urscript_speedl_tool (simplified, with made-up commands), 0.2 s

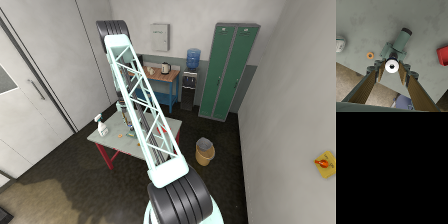R -357 812 864, 0 100 0, 100 0 1, 43. Camera 981, 0 62 79, 100 0 0

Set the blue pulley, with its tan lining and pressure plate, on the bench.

speedl(in_tool([-0.099, -0.056, -0.003, 0.00, 0.00, 0.00]), a=5)
rq_move(207)
